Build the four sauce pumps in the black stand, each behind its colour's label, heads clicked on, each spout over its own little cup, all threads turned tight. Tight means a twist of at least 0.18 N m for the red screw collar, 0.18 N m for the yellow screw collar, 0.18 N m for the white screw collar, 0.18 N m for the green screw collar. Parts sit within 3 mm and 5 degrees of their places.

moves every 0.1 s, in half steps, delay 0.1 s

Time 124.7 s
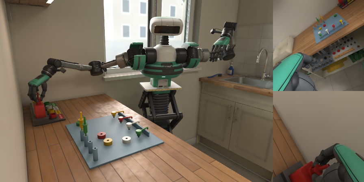C514 R363572489489599494450490414014t514532624i524561625m506560625r490542556l478542551e422544583 L619522537500600500575500566096t515512623i521394624m504394625r487393622l472396602e671517613

R500468500t501487500m500513500r500499506l500499503
R504438495500500500500t501493501m500507501r500499504l501498503e495488486
R524428480t500499501r500500503l501499504e492484477
R546434464r500500502l501499504
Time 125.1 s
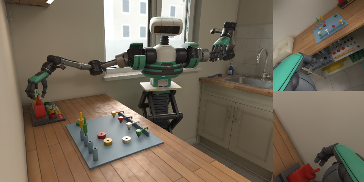C514 R363566489489599494450489414040t515518624i524573625m506574625r490540561l478540555e422542582 L619522537500600500575500566096t515512623i521394624m504394625r487393622l472396602e671517613

R565452448501500498500r500500502l500501503
R575470438500500497500r500500502l500500502
R580484435r500500502
R581490433r500500502e496484468
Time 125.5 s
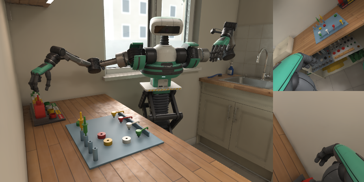C514 R376555479490599494450490414040t515519625i524574625m506574626r490540564l478539559e420538577 L619522537500600500575500566096t515512623i521394624m504394625r487393622l472396602e671517613

R583494434500500497500
R582496436
R583498434500498497500
R581500433
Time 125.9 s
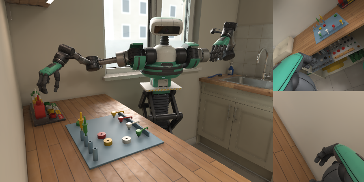C514 R394553464491599494450490414040t515519625i524574625m506574626r490540566l479539560e419533569 L619522536500600500575500566096t515512623i521394624m504394625r487393622l472396602e671517613

R580502435497500498500
R582506436497500498500
R582508436
R582508436500500497500
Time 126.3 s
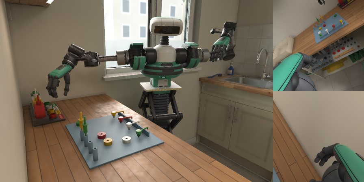C514 R412554450493600493450490414040t515519625i524574625m506574626r490540566l479539560e420525559 L619522537500600500575500566096t515512623i521394624m504394625r487393622l472396602e671517613

R580512435
R580516435497500498500
R579522436e533464438
R574526443e538464438
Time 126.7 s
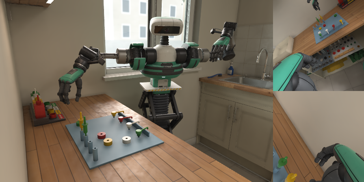C514 R430557436494600493450491414040t515519625i524574625m506574626r490540566l479539560e425517544 L619522536500600500575500566096t515512623i521394624m504394625r487393622l472396602e671517613

R557530455
R540534470
R520522483
R505508496498498499500
